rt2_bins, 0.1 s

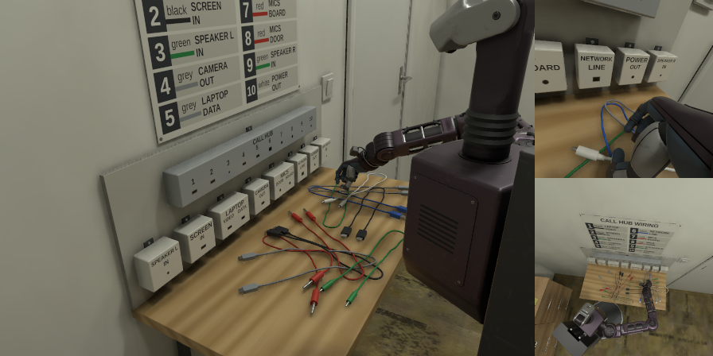R 600 -161 905, 12 45 -88, 96 -27 0, 14, tips 14 21 90, 14 58 91, 5 37 63, -8 34 56, -18 33 50. Base. Camera -294 518 1422, 82 -40 -40, -46 -89 -5

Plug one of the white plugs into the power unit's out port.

0 128 129 128 128 128 128 211 128 128 128 128 128 128 128 128 128 128 128 128 128 128 128 128 128 128
